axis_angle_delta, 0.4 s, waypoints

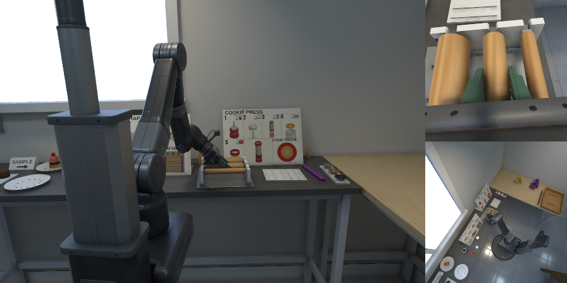R 510 -229 70, 9 -74 -67, -99 -12 1, 35. Base. Camera -648 -303 496, 96 12 -26, 12 -99 -2

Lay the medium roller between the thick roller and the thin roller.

position: 0.0 0.0 -0.2; rotation: 0.99 -0.14 0.09 0.7; gripper: 5.0
base: 0.0 0.0 0.0
